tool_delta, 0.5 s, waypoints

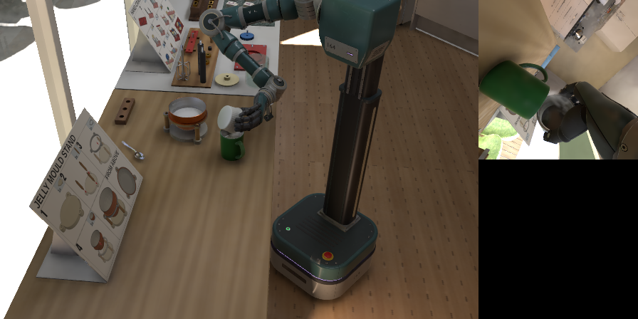R -4 1026 1474, -93 0 -37, 37 0 -93, 76, tips 16 1 125, 21 92 126, 4 92 125, -12 86 122, -27 87 110. Base. Camera 1168, 1 63 78, 100 -2 0

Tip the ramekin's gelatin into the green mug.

R498500503500508500485t500537496i500477499m501485498r500496500l500501499 B501501500
